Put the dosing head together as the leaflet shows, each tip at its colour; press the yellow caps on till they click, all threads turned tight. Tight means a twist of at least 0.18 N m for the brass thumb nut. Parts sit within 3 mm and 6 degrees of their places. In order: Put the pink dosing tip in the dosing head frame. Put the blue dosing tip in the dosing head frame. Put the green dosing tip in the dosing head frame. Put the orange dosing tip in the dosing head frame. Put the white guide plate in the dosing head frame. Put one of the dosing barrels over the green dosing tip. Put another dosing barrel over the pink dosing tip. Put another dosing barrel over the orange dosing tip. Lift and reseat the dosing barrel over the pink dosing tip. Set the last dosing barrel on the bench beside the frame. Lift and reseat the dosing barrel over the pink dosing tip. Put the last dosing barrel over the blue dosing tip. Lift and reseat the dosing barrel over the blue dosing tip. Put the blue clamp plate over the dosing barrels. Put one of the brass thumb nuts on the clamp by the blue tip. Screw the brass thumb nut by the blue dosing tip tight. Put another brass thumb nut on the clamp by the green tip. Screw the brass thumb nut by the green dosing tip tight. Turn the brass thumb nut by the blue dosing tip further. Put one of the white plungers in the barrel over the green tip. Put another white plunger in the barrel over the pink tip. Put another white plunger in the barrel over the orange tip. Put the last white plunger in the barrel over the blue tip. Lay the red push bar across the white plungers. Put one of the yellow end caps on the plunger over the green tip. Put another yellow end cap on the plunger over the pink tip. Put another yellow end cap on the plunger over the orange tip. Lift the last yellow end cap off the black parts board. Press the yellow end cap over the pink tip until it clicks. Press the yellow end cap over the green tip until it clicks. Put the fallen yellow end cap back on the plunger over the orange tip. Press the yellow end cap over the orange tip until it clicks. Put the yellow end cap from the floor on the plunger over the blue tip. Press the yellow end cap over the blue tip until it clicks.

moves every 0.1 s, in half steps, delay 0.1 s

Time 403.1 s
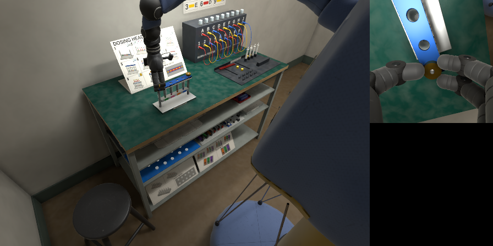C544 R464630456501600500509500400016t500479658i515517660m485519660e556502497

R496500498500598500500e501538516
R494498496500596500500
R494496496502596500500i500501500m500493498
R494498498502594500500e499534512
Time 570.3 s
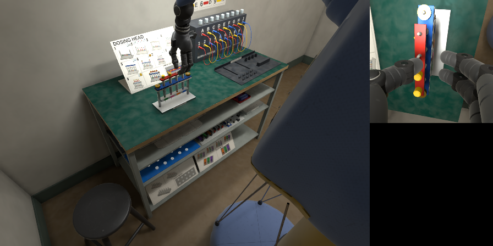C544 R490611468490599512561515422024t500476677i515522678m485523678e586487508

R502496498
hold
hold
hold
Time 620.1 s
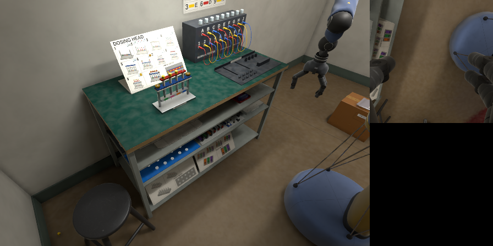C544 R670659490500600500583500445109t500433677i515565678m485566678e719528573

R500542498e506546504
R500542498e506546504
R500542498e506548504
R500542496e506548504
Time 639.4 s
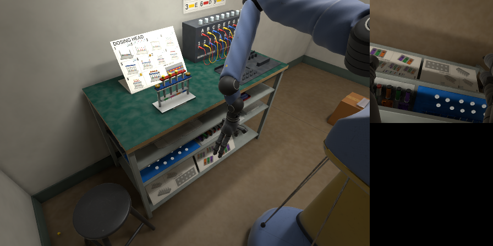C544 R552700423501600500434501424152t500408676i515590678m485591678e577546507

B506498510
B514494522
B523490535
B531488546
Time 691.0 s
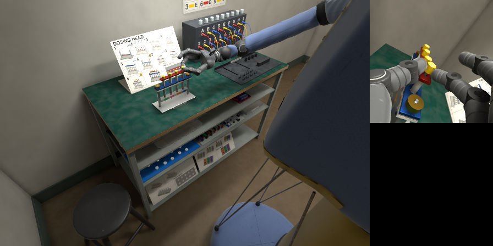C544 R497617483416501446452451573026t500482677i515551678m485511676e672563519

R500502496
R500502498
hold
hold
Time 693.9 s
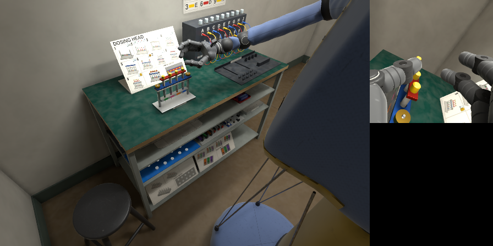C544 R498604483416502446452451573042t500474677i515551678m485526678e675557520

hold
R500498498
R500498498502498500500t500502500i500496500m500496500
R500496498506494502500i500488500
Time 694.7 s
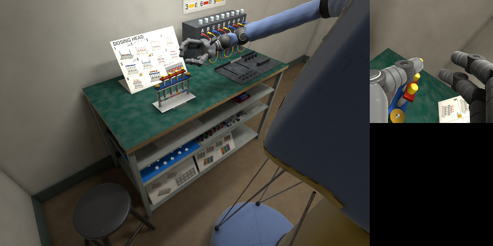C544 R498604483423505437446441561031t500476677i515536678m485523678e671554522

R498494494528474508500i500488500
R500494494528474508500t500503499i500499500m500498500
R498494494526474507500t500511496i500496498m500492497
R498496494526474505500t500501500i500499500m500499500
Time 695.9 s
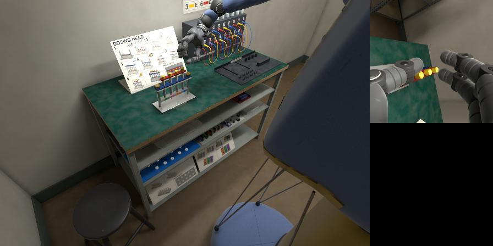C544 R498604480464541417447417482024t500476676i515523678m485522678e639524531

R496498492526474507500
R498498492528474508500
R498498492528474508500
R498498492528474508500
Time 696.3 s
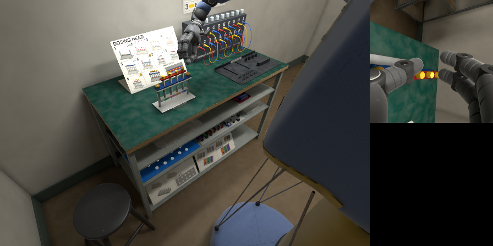C544 R498604479476556420459420456024t500476676i515522678m485522678e627511530

R498498492528474506500
R498498492528474506500e443430487
R498498492528474508500e445430483
R500498492528474508500
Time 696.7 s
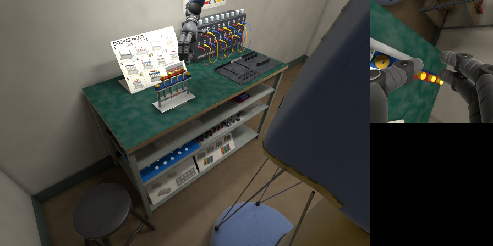C544 R498605479487570430474429434024t500476676i515522678m485522678e616496527

R500498492528474508500
R498498492528474508500
R498498492528474506500e459472486
R500500492526476505500e467482488
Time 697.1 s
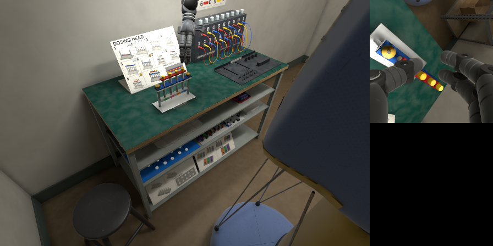C544 R498605478495583444493444418024t500476676i515522678m485522678e607486524

R500500492526476507500
R498498492528474508500e465466482
R501500490528474508500e474486491
R501500490526474507500e476488491
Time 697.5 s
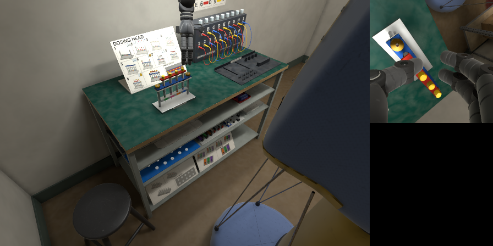C544 R498606477499592461513462409024t500476676i515522678m485522678e601480521

R500500492526476507500
R500500492528476508500
R500500492528474508500
R501500490528474508500
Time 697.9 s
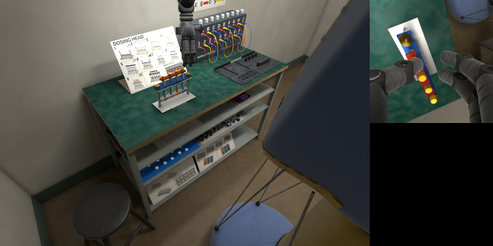C544 R498607477499598480532481407024t500476676i515522678m485522678e595473517

R501502490526476507500e477490489
R500500492526476507500e484504497
R502500494526476507500e484500495
R502500492526476507500
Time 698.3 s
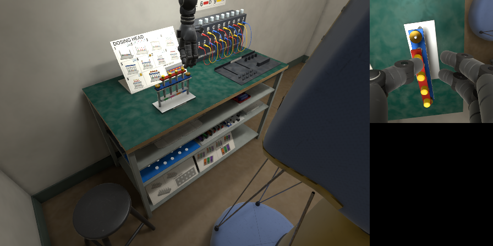C544 R498608476495600499550502413024t500476676i515522678m485522678e591471515

R500500492522480507500
R500500492516484505500
R500500494512488503500
hold
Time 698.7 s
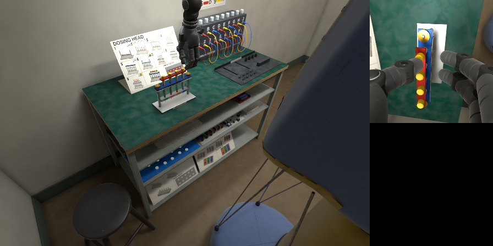C544 R498608475491599511560515422024t500476676i515522678m485522678e587468512

hold
hold
R502506494502500500500
R500514492
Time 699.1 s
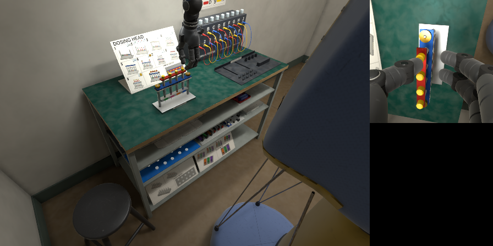C544 R498609475490599512561516422024t500476676i515522678m485522678e586468512

R498514494
R498510496
R500510498
R502514498e503532514
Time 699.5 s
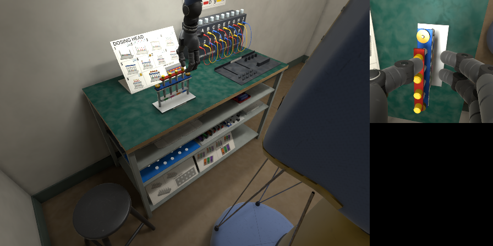C544 R498613475490599513561516422024t500476676i515522678m485522678e585470512

R500518496e505544520
R502524496e503544518
R502530498
R502534496
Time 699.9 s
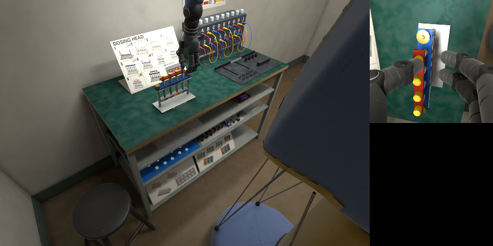C544 R498614475489598514560518422024t500476675i515522678m485522678e585476515

R502534496t500500502
Rt500500503
hold
R504528498t500500504
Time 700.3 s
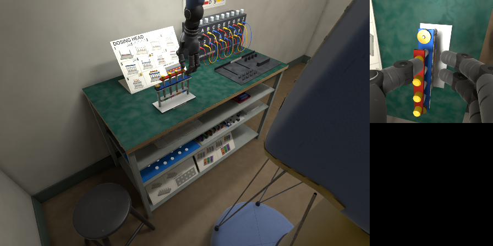C544 R498614475487598516560520423023t500476675i515522678m485522678e585476515

R504514496
R504498496t500499504
R502486496
R500478496
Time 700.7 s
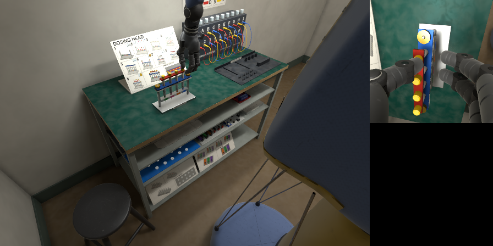C544 R498613475489598514561518422024t500475679i515522678m485522678e586475515

R502480494t500500499
R502488494t500501498
hold
hold
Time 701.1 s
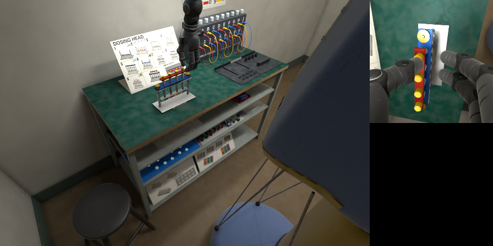C544 R498611475490599513561516422023t500476677i515522678m485522678e587474514

R500478498t500497499i500503500m500503500
R502454496t500488500i500511500m500511500
R511430489t500482500i500518500m500518500e528458494
R519418481e535448490
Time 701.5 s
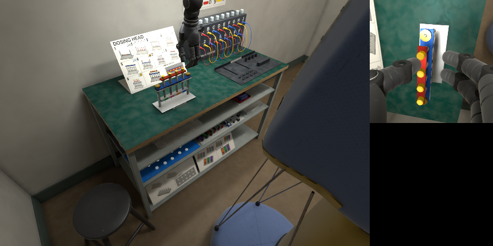C544 R499602474490599513561516422043t500466677i515532678m485531678e590468513

R525418473e537452490
R532430470e534462492
R529450474e530472496
R523466477
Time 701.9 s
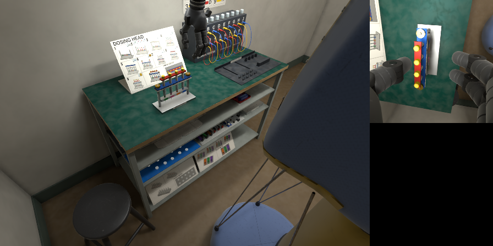C544 R506587469490599513561516422060t500458677i515541678m485541678e598458511

R513484487
hold
hold
R500498496
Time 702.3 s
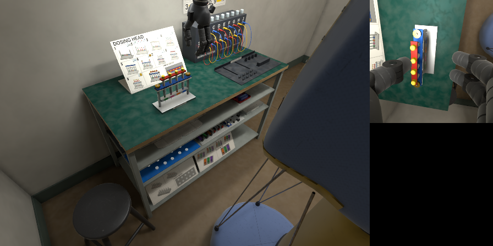C544 R507585467490599513561516422060t500458677i515541678m485541678e599457510

hold
hold
hold
hold
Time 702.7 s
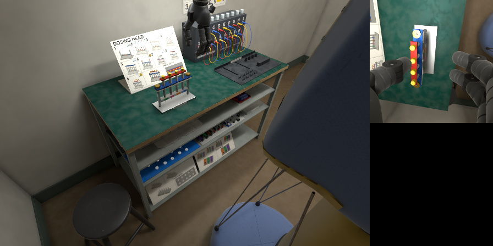C544 R507585467490599513561516422060t500458677i515541678m485541678e599457510

hold
hold
hold
hold
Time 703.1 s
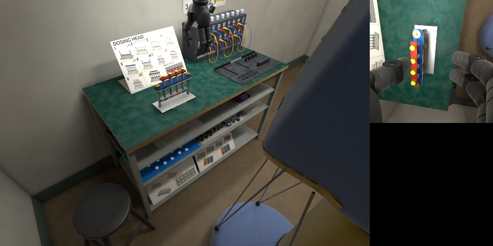C544 R507585467490599512561516422060t500458677i515541678m485541678e599457510

hold
hold
hold
hold
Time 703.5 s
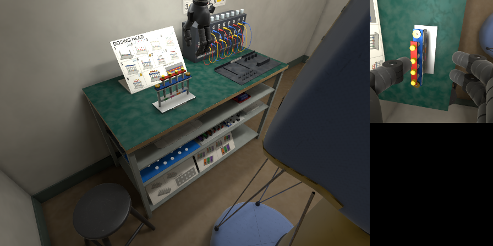C544 R507585467490599512561516422060t500458677i515541678m485541678e599457510

done
